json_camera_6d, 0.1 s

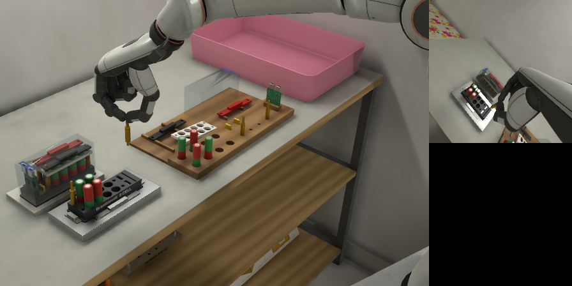R -174 -45 1224, -2 84 54, -93 -22 30, 0, tips 24 55 155, 26 75 157, 10 63 92, -14 60 81, -31 59 74. Camera 1604, 4 -84 -54
{"arm": {"position": [-0.174, -0.045, 1.224], "rotation": [-0.373, 0.490, -0.788, -0.927, -0.219, 0.303], "gripper": 0.000, "thumb": [0.024, 0.055, 0.155], "index": [0.026, 0.075, 0.157], "middle": [0.010, 0.063, 0.092], "ring": [-0.014, 0.060, 0.081], "little": [-0.031, 0.059, 0.074]}}

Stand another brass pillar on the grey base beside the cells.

{"arm": {"position": [-0.213, -0.017, 1.195], "rotation": [-0.282, 0.504, -0.817, -0.959, -0.177, 0.222], "gripper": 0.000, "thumb": [0.025, 0.059, 0.153], "index": [0.027, 0.071, 0.155], "middle": [0.010, 0.063, 0.093], "ring": [-0.015, 0.060, 0.081], "little": [-0.030, 0.058, 0.075]}}
